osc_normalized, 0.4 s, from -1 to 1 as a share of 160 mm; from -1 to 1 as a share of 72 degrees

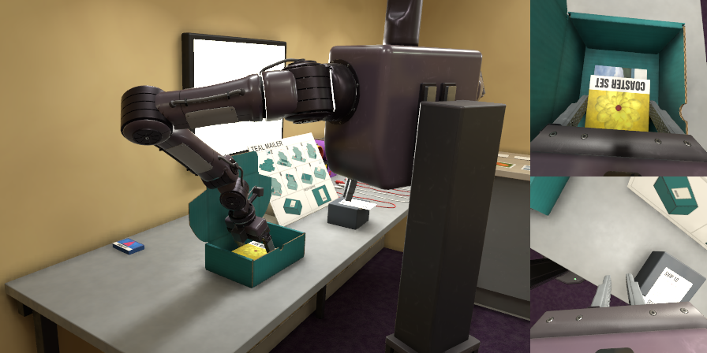R 412 -226 1055, 11 13 -98, 87 -49 3, 24. L 372 140 959, 16 -43 -89, -94 -35 0, 99. Base. Camera -604 745 1474, 81 -52 -25, -53 -85 3

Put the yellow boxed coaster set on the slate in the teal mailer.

[-0.002, 0.001, 0.001, 0.000, 0.000, 0.000, 0.56, -0.004, -0.001, -0.011, 0.002, -0.002, 0.000, -0.99, 0.000, 0.000, 0.000]
